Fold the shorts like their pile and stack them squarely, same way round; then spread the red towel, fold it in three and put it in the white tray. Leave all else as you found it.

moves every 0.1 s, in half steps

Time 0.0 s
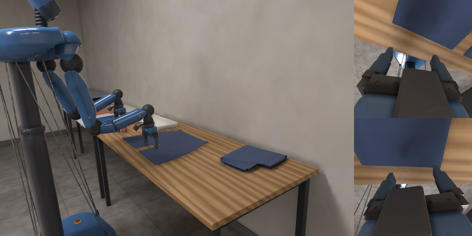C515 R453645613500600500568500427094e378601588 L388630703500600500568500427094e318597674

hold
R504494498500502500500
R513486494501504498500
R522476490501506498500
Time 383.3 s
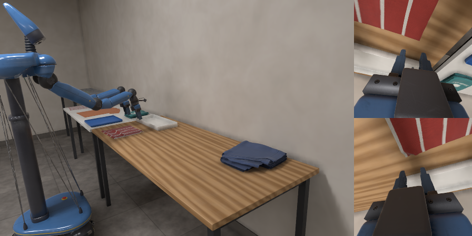C515 R414636767518597513455496589036e344589707 L380636815515598511433502574036e298588777

R498530499e500536500 L500532500e500536500
R500544500e498546499 L500546500e498544499
R501552503e498544499 L500550500e498544499
R500550500e498542499 L500548500e498544499
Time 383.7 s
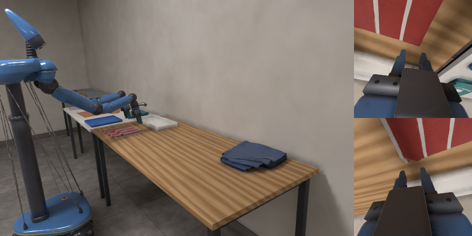C515 R414647768518598513455496589036e344598707 L380647815515598511433502574036e298597777

R498542499e498542499 L498542499e500542500
R498536499e500540500 L498538499e500540500
R500532500e500540500 L500534500e500540500
R500522500e502534501 L500522500e502534501
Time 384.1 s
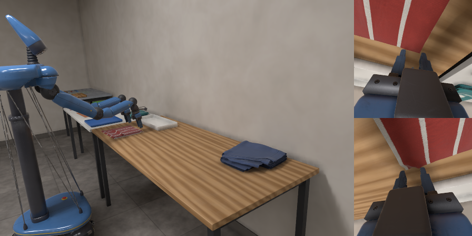C515 R414655767518597513455496589036e344607707 L380656815515598511433502574036e298606777

hold
hold
hold
R498500499
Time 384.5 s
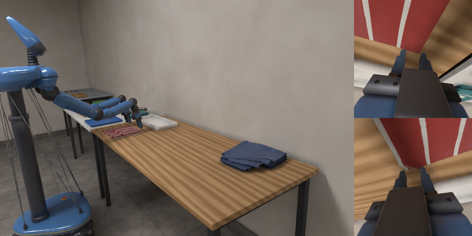C515 R414655767518597513455496589036e344609707 L380656815515598511433502574036e298608777

hold
R500504500 L500504500
R502508501 L502510501
R501514503501502498500 L502514501501500498500
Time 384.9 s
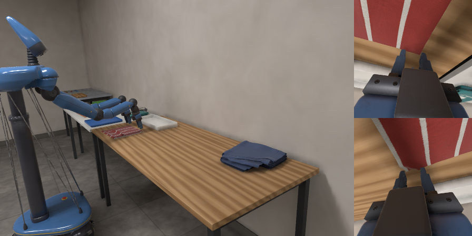C515 R414657768518597513455496589036e345609707 L380657815515598511433502574036e298608777

R502520504 L502518501
R502524504501500498500 L502524501503500499500
R504524505 L502524501
R504522505 L502524501501500498500
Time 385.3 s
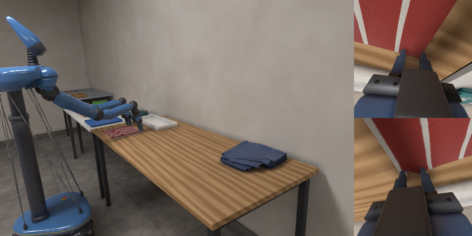C515 R415662768519597514455496589036e344609707 L380662815516598512433502574036e298609776

R502518504501500498500 L502520501
R501512503 L501514503501500498500
R499506502
hold
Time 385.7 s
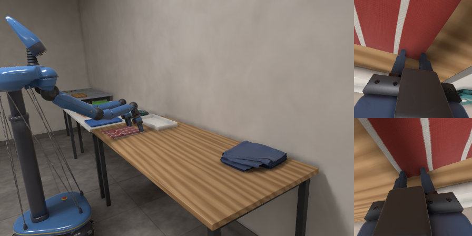C515 R415664769520597514455496589036e345608707 L381664816517598513433502574036e297609776

hold
R499506502502500501495 L501504498500500500495
R498506503502500501490 L502504497500500500490
R497506505 L503504495
R497506505500500500486 L503504495500500500490
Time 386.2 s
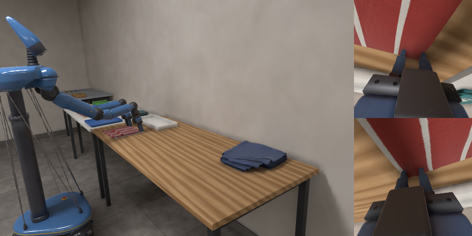C515 R415664769520597514455496589029e344608708 L381664815517598513433502574035e298609776

R495506504 L503504495498500499494
R495506504501500503495 L503504495498500499491
R495506504 L503504495
R497506505500500500495 L503504495499500502487
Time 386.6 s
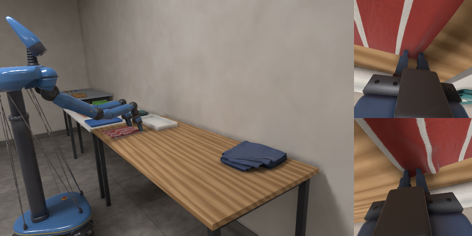C515 R415664770520597514455496589018e344608708 L381664814517598513433502574018e298609776

R497506505 L505504496
R497504505502500501487 L505504496500500500493
R494504506 L504504493500500500493
R497504505
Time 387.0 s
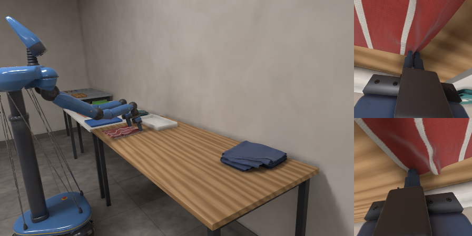C515 R414664771520597515455496589000e344608708 L382664813517598513433501574005e299609775

R498504503 L502504497
L501504498498500499500
L501504498498500499490
hold
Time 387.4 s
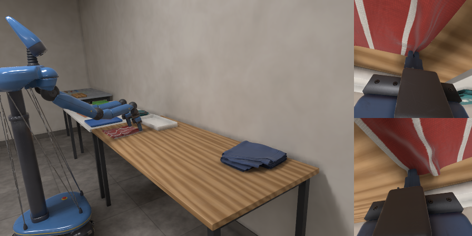C515 R414664772520597515455496589000e344608709 L382664813517598513433502574002e298609775

hold
hold
R501504498500500500513
R503504495500500500520
R504504493
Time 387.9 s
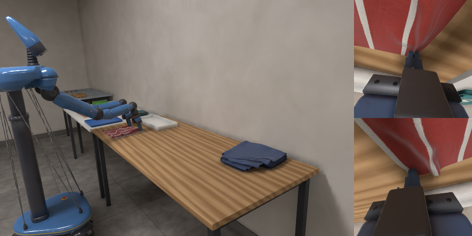C515 R414664771520597515455496589001e344608708 L382664813517598513433502574002e298609775

R504504493499500502528
R504506493
R505506491500500500515
R505506491
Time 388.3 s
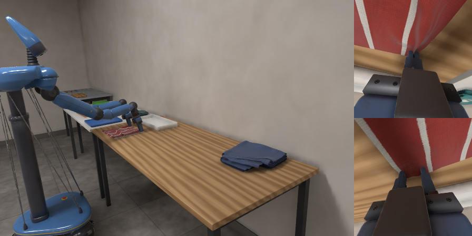C515 R415664770520597515455496589038e344608708 L382664813517598513433502574002e298609775

R504506493
R504506493
R504506493
hold
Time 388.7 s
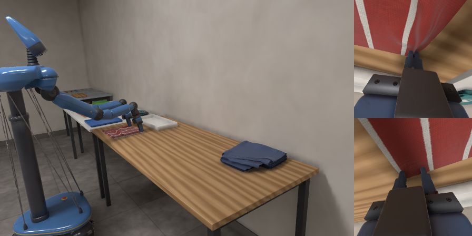C515 R415664769520597515455496589038e344609707 L382664813517598513433502574002e298609775

hold
R501508498497500498500
R501508498493502496500
R500508500494502499500
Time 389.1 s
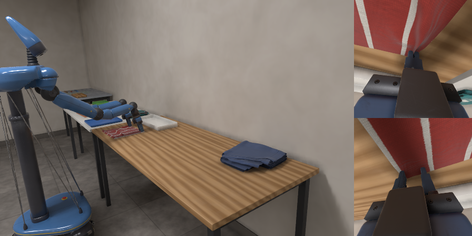C515 R416664769522597512456499590038e344608708 L382664813517598513433502574002e298609775

hold
R499506497
hold
hold
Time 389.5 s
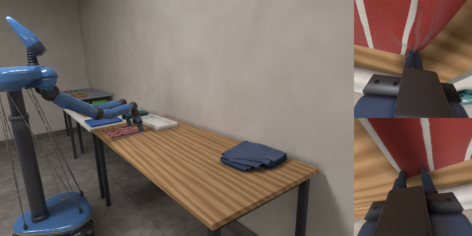C515 R416664769522597511456500590038e344608708 L382664813517598513433502574002e298609775

R499506502500500500495
R496506502500500500490
R496506502
R498506503500500500490
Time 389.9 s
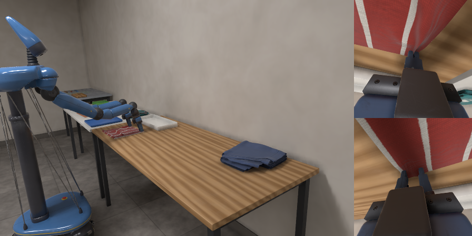C515 R415664770522597511456500590029e344608709 L382664813517598513433502574002e298609775

R498506503500500500494
R496506502499500502490
R496506502
R497506505500500500490
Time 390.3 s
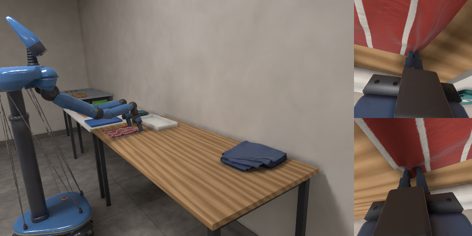C515 R415664770522597510456500590015e344607709 L382664813517598513433502574002e298609775

R498506503
R496506502500500500493
R495506504499500502493
R497506505499500502495
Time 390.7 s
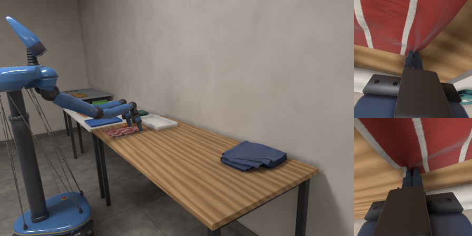C515 R414664771522597510456501590002e344607710 L382664813517598513433502574002e298609775

hold
hold
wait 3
R497500501501500498500 L500498500500500500500
R497492501 L498490499501500498500
